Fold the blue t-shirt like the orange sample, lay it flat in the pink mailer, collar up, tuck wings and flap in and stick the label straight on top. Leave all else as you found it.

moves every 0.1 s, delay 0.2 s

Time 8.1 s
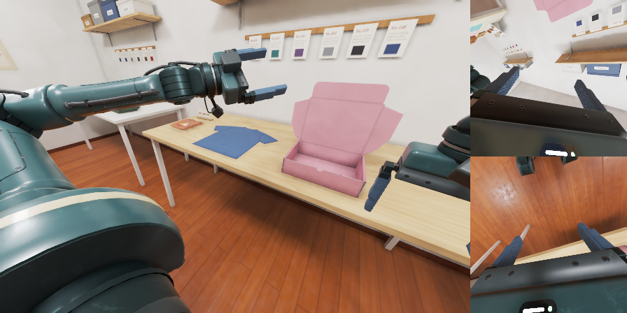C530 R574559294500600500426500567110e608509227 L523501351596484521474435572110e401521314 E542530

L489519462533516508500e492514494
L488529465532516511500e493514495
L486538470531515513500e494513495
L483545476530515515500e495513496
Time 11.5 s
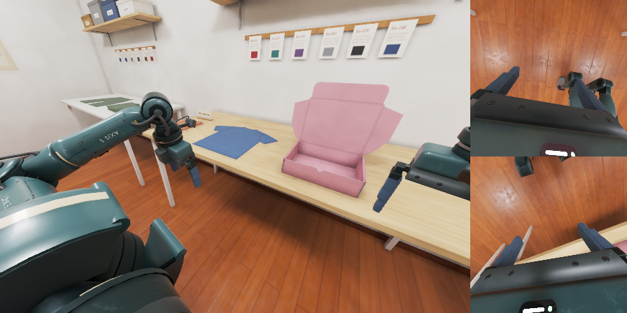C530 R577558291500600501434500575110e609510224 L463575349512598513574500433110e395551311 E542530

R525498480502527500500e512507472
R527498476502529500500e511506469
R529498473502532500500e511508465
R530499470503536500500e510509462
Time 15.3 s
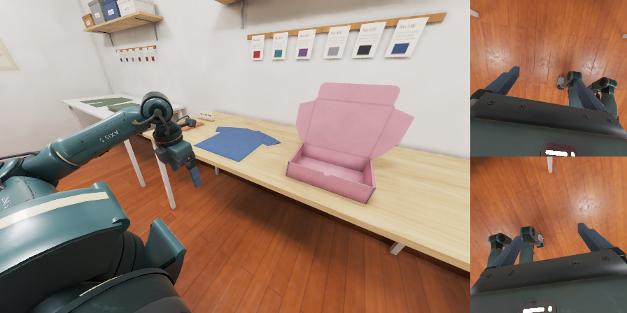C530 R616572215512598513574500433110e601548138 L463575349512598513574500433110e395551310 E542530

B513520503
B514522503
B515524504
B515526504
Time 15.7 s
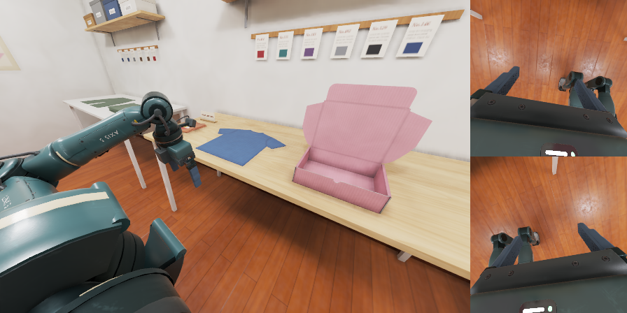C530 R616572215512598513574500433110e601548138 L463575349512598513574500433110e395551310 E542530

B516527504
B517529504
B519530505
B520532505
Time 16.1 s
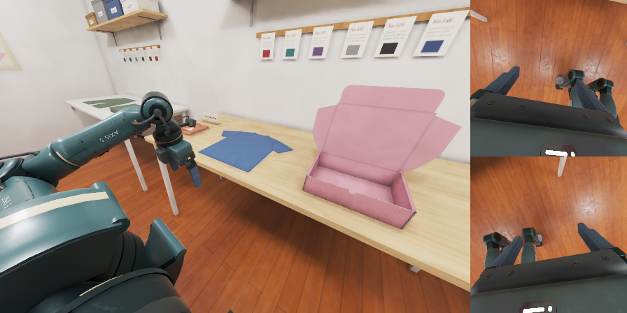C530 R616572215512598513574500433110e601548137 L463575349512598513574500433110e396551309 E542530

B520533505
B520534505
B521535505
B522536505
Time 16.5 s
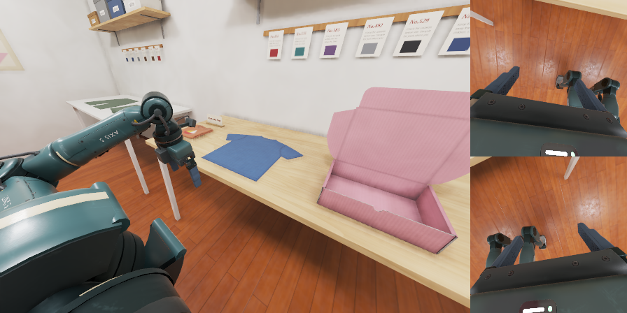C530 R616572215512598513574500433110e601548137 L463575349512598513574500433110e396551309 E542530

B522537506
B523537506
B523538506
B524539506
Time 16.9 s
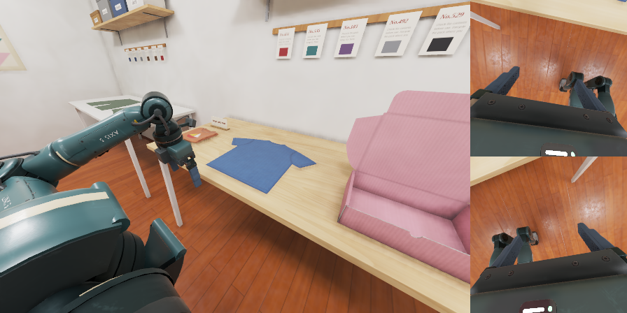C530 R616572215512598513574500433110e601548137 L463575349512598513574500433110e396551309 E542530

B524540506
B524540506
B524540506
B524540506
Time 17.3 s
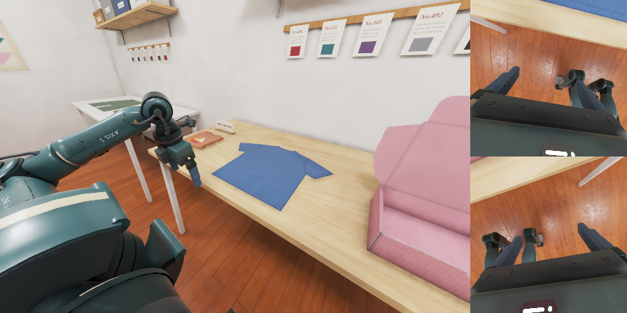C530 R616572215512598513574500433110e601548136 L463575349512598513574500433110e396551309 E542530

B524540506
B524540506
B524540506
B524539506
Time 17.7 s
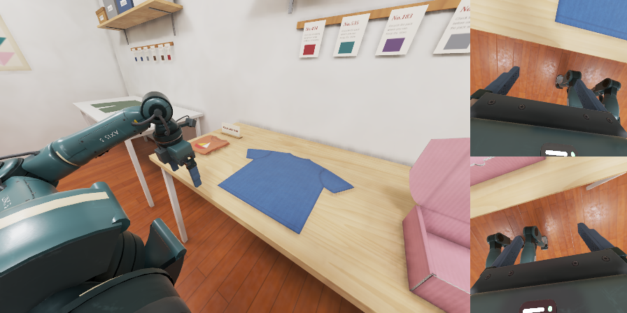C530 R616572215512598513574500433110e601548137 L463575349512598513574500433110e396551309 E542530

B524539506
B524539505
B523538505
B522537506
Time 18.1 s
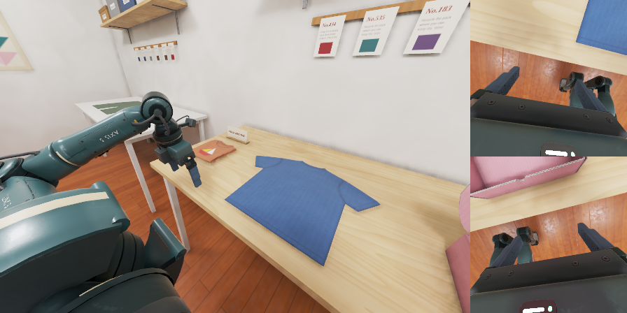C530 R616572215512598513574500433110e601548137 L463575349512598513574500433110e396551309 E542530

B522536506
B522536505
B521535505
B520534505
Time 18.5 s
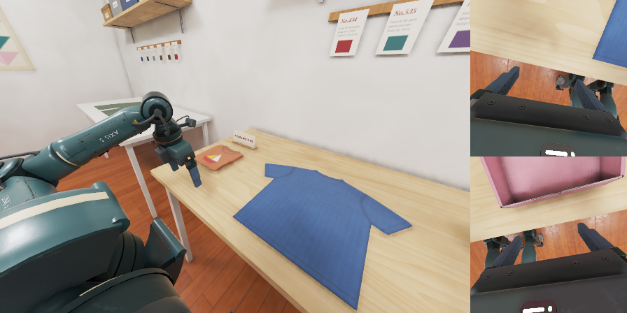C530 R616572215512598513574500433110e601548137 L463575349512598513574500433110e396551309 E542530

R500500500 B520532505
B519531505
B518529504
B517528504
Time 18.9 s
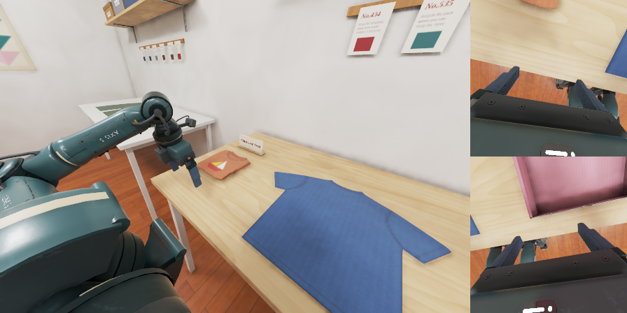C530 R616572215512598513574500433110e601548137 L463575349512598513574500433110e396551309 E542530

B516526504
B515525504
B514524504
B513522503
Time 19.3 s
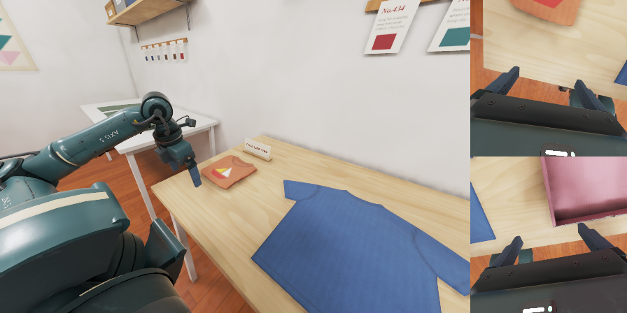C530 R616572215512598513574500433110e601548138 L463575349512598513574500433110e395551309 E542530

B512519503
B511518503
B510516502
B509514502
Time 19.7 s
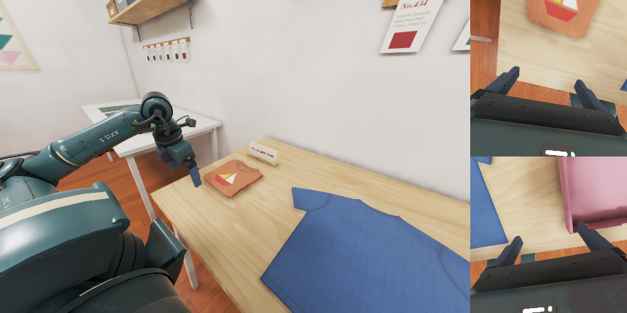C530 R616572215512598513574500433110e601548138 L463575349512598513574500433110e395551310 E542530

B507512502
B506510502
B505508501
B504506501
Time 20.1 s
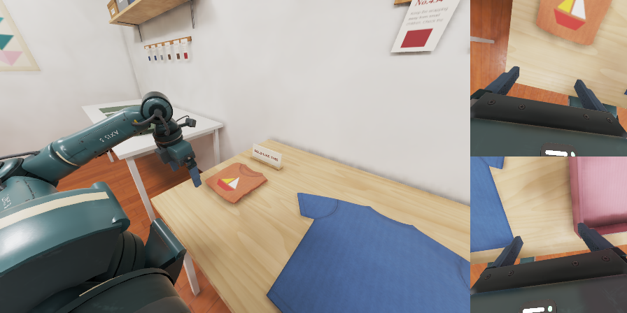C530 R616572215512598513574500433110e601548139 L463575349512598513574500433110e395551310 E542530

B502504500
hold
hold
hold
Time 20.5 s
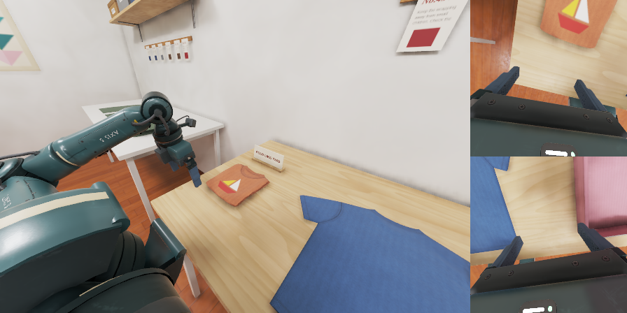C530 R616572215512598513574500433110e601548139 L463575349512598513574500433110e395551311 E542530

hold
hold
E488507
E462522
E429542
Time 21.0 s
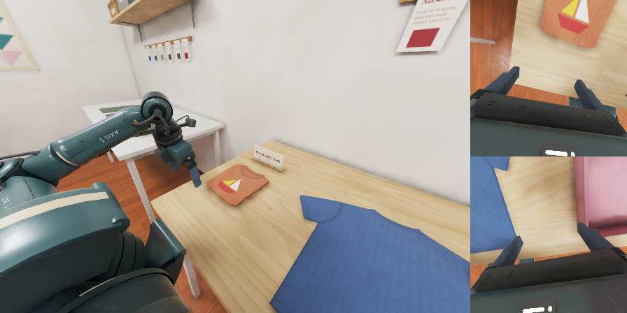C530 R616572215512598513575500433110e601548139 L463575349512598513574500433110e395551311 E542530

E399560
E383570
E384569
E404557
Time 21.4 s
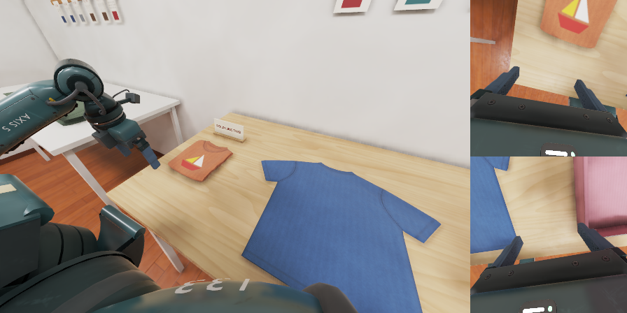C541 R614568253507598516591500460110e624544176 L428571333507598516591500459110e375547276 E524541

E437537
hold
hold
hold
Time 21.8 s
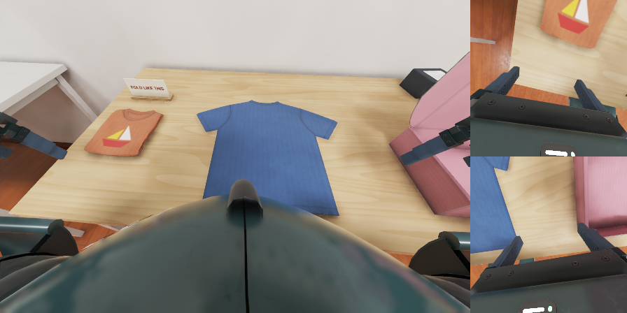C554 R597564298501598517600500498110e635540230 L395567300501598518600500498110e367543227 E501554

hold
hold
hold
R494500500 L504500504
R486500500499500500494 L509500509500500500494
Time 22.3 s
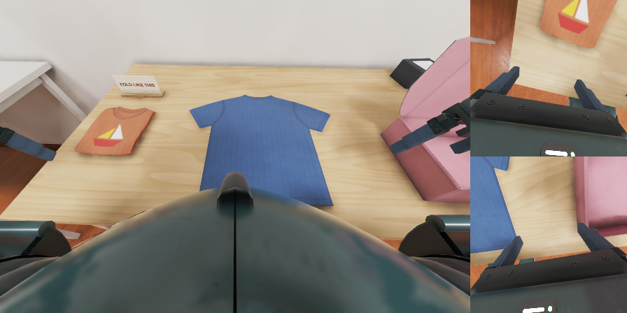C555 R595564300500598517600500500110e635540234 L393566297500598518600500500110e367542223 E500555

R479500500498500500500 L514500514
R472500501497500500490 L518500518500500500492
R464501501497500500500 L523501523
R458501500497501500493 L527501528501501500493
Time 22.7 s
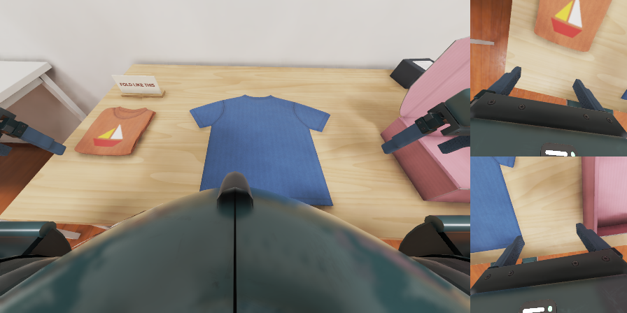C555 R588564300500599516600500500100e635537238 L398566302500598518600500500100e366540228 E500555

R455501500496501500500 L529501530
R454501500496500501493 L530501531501500500494
R453501500496500501500e481473547 L530502531
R452502500496501501493e475472548 L530501530500501500493
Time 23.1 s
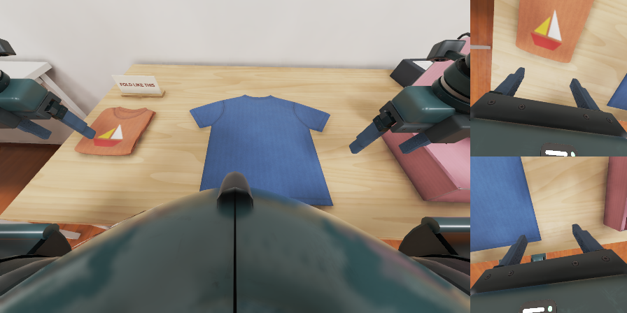C555 R570564300501599510600499499086e633528255 L410567314500598518600500499087e366535244 E500555

R453502501496501500500e472475547 L530501531
R454502501496500501493e467479544 L530502531501500500494
R453502500496500501500 L530502531e517489538
R453502500496500501494 L530502530501501500494e519489536
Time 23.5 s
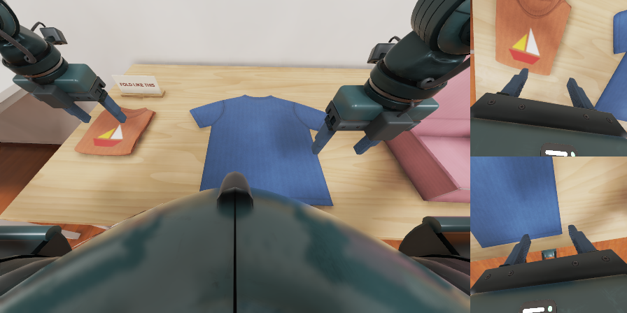C555 R549565300501600504600499499072e623517276 L423567327500598518600500499074e370529263 E500555

R454504499496500501500 L530503531
R454505497496500501494 L529504531501500500495
R454507495495500501500 L529506530
R455510493495500501494 L529508530501500500494
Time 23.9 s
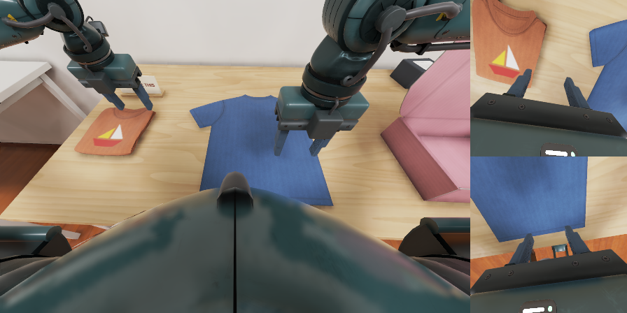C555 R528567299500600498600500499059e606509294 L436569341500598518600500498062e379525280 E500555

R455512492496500500500 L529510530
R455513490496500500495 L528511530501500500495
R457514489496500501500 L526513529
R460514489496500501496 L526513528502500500497
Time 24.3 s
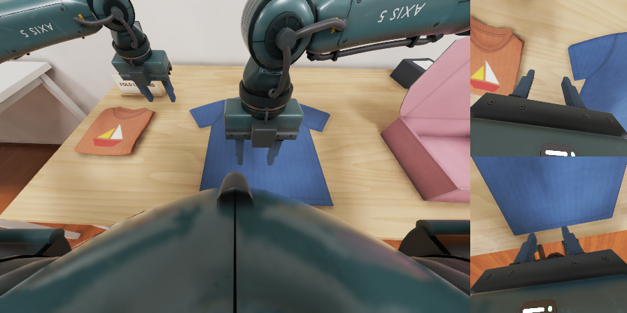C555 R508571296501600491600499499047e585508306 L449572354500598519600500498051e390525294 E500555

R465513491496500501500 L522511524
R471511492497500501500 L518509519
R479508494498500501500 L513507514
R486505495499500500500 L509505510
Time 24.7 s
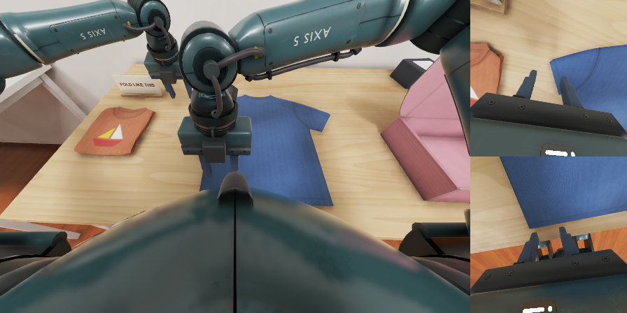C555 R491577291500599484600500499042e566511312 L460578366500598520600500499047e402527304 E500555

R492503497 L505503505
hold
hold
hold
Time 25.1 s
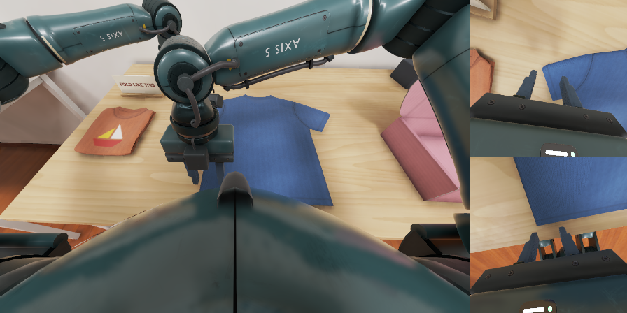C555 R485580289500599483600500499042e559513313 L463580369500598521600500499047e408528307 E500555

R499502501500501500497 L502502500500501500500
R498506501 L504506499499501500497
R496510501501501500500 L507510498499501500500
R495513502 L508512497499501500500
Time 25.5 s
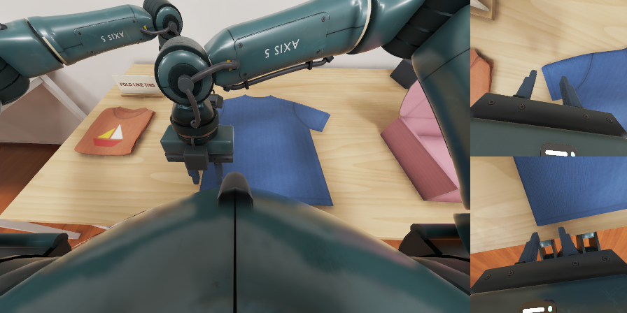C555 R485580290500599483600500498039e559513313 L464580369500598520600500498047e408528307 E500555

R496514501501502500500 L507513497499502500500
R497514501502502500497 L506514497499502500500
R498514501 L505514498499501500500
R498514500501501500500 L503514499499501500500e502503501
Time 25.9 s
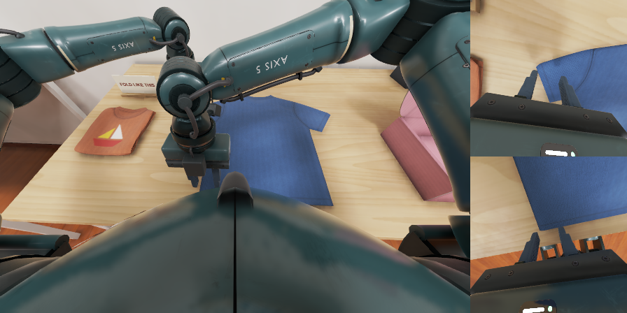C555 R483586290500599485600500496036e556515313 L467586368501598519600500496044e410530308 E500555

R499514500 L501515499499501500500
R500514500 L500515499
R500512500 L500512500
R500508500 L499508501
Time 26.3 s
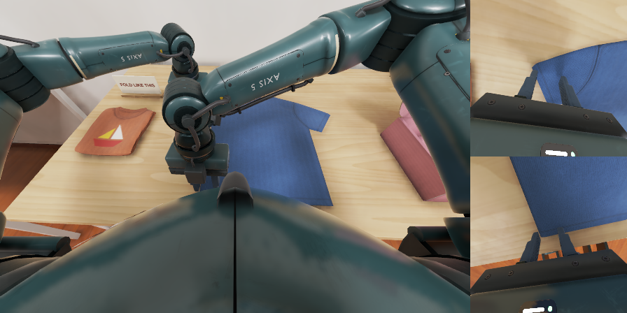C555 R483592290500599486600500495036e554518314 L468592367501599517600500494044e411533309 E500555

L499504500
L500502500500500500497
hold
L500500500
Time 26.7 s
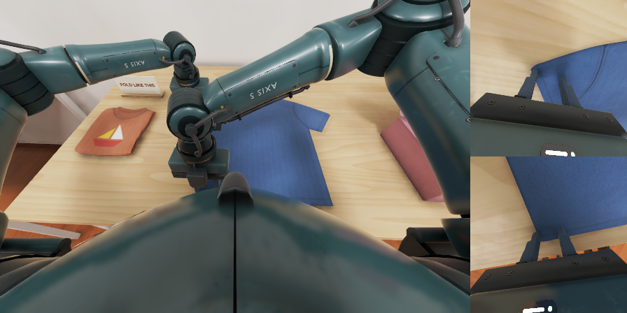C555 R483595290500599486600500495036e554520314 L468595368501598517600500494044e411535309 E500555

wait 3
R501502501 L500501500500500500503
R501503501 L500502500
R501503500 L500503500
R501503499 L500504500
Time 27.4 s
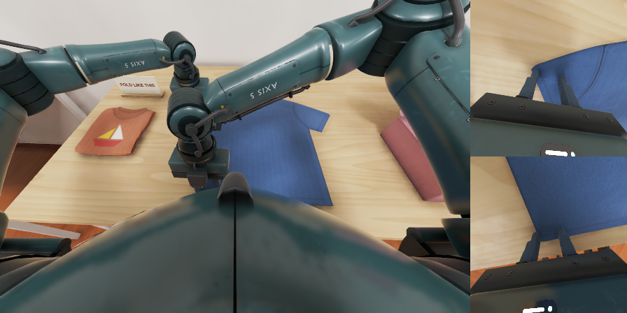C555 R483596290500599486600500495036e554520315 L468595368501598517600500494044e411535309 E500555

R502503500
R502503500 L500505500
hold
hold
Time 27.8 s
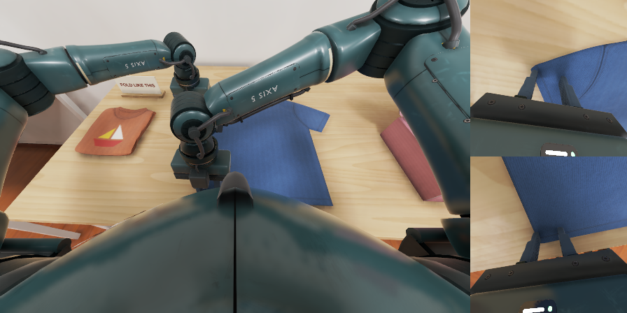C555 R484597290500599486600500495036e554520315 L468596368501598518600500494044e411535309 E500555

hold
R500502501
hold
R500503500 L500504500
R500504501
R500504501
L500503500
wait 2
R501504500500500501496 L501503500500500500493
R501504500500500501490 L502503500500500500490
R502504500500500500500 L503503500
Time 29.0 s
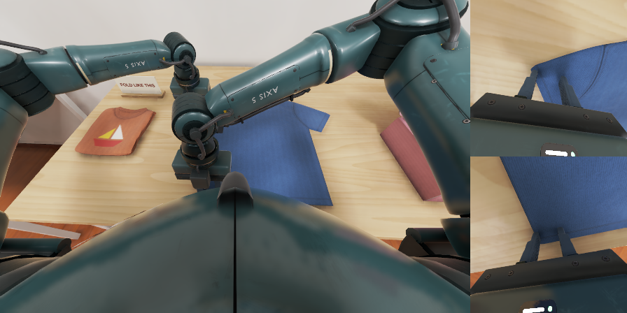C555 R484597290500599486600500495036e554521315 L468596368501598518600500494044e411535309 E500555

R502504500500500500497 L503503500
R502504500 L503503500
R502504500499500500495 L503503500
R503504500 L502503500499500500490
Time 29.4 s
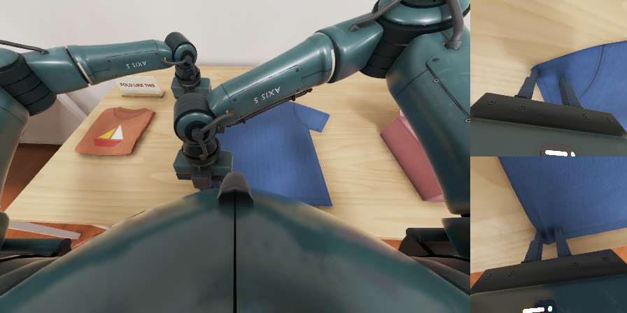C555 R485597290499599487600500494024e555520315 L469596368501598518600500494044e411535310 E500555

R503503500500500500496 L502503500499500500490
R503503500 L503503499500500500490
R503504500500500500496 L503503499500500500490
R503503500 L503503500
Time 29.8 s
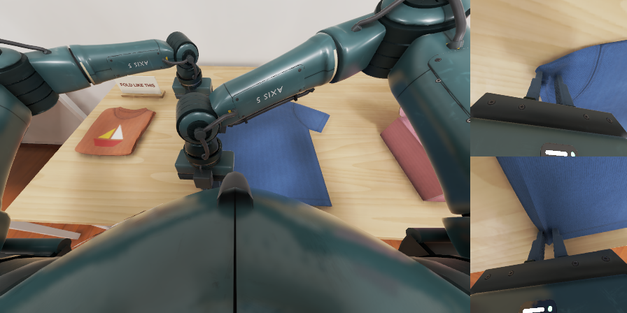C555 R485597290499599486600500494016e556520315 L470596368501599517600500494024e412535310 E500555

R503503500499500500496 L503503500500500500495
R503503500 L503503500
R503503500500500500497 L503503500500500500497
R503503500 L503503500
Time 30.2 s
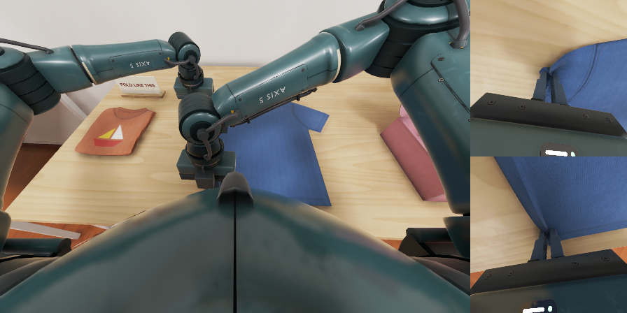C555 R486597290499599486600500494008e557520315 L471596368501598518600500494010e413535310 E500555

R503503500 L502503500
R504503500 L503503500
L503503500
R503503500500500499490
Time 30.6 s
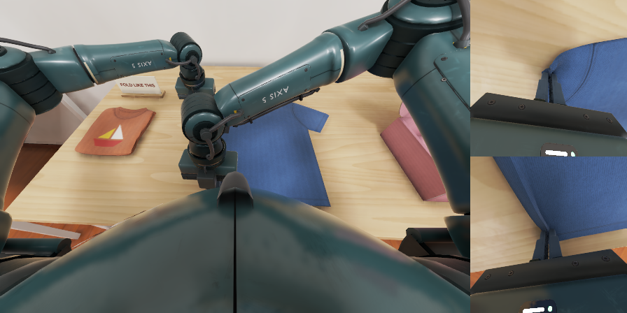C555 R487597290498599487600501494005e558520315 L472596368501598518600500494005e413535310 E500555

hold
hold
hold
hold
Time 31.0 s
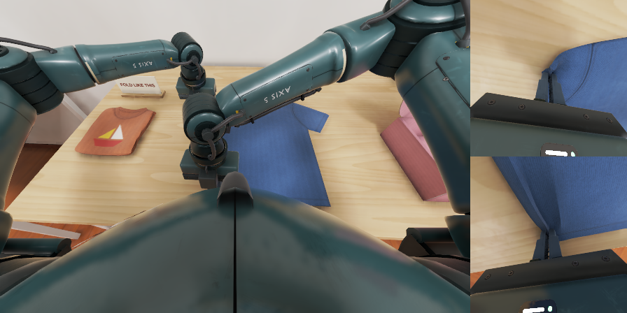C555 R488597290499599487600500494004e558520315 L473596368501598518600500494005e414535311 E500555

hold
R501501499499500500500 L502499500
R502499499 L503496500
R502498500500500501500 L504492500
R501497500500500502500 L504489499500500501500
R501497500500500503500 L505488500
R502497500500500503500 L507487500501500501500
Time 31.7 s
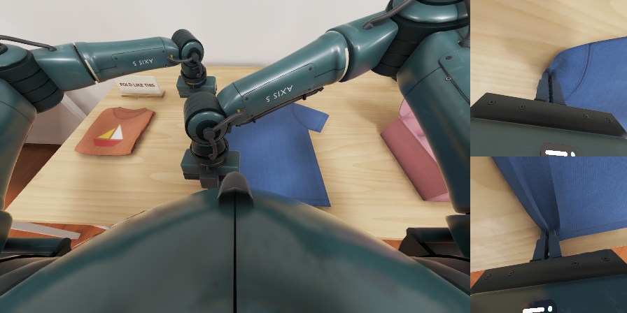C555 R488597290498599486600501494004e559520315 L474594367501598518600500494005e414534311 E500555

R502496500500500503500 L508486500
R502495500500500503500 L509485500500500501500
R503496499501500504500 L511485500500500501500
R504496500501500504500 L512486499501500502500
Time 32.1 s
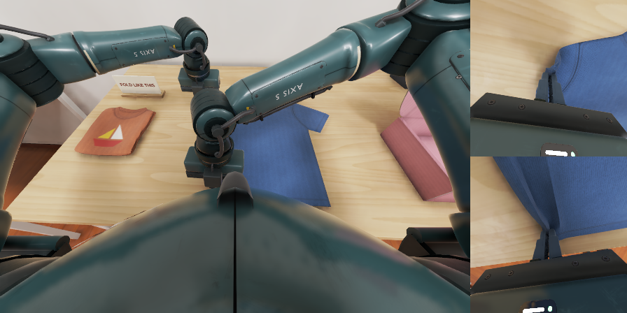C555 R489595290494599486600505494004e563520314 L476588367499598518600502494005e417531311 E500555

R504496500500500504500 L513487499
R504496500500500504500 L513488500501500501500
R504497499500499504500 L514489500501500501500
R504497500500500503500 L515490499
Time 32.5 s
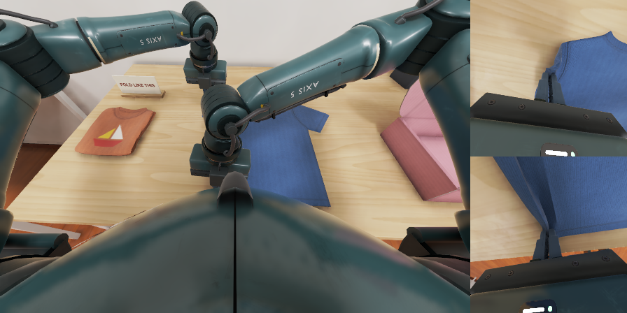C555 R490593290488598487599511494004e568519314 L481582367497598519600504494005e422528313 E500555

R504498500500500503500e510497497 L516491499500500501500
R504498500500500504500 L516492499500500502500
R505498499500500504500 L517494499501500502500
R505498499500500504500 L517495499
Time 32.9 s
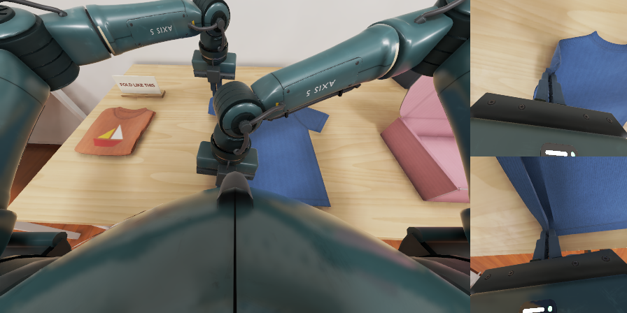C555 R492592290483598487598516495004e573518313 L488577366496598520600506494005e428525314 E500555

R504499500500500504500 L516497500501500501500
R504499500500500504500 L517497500501500501500
R505499500500500503500 L517499499501500501500
R505499499501500503500 L517500499501500501500
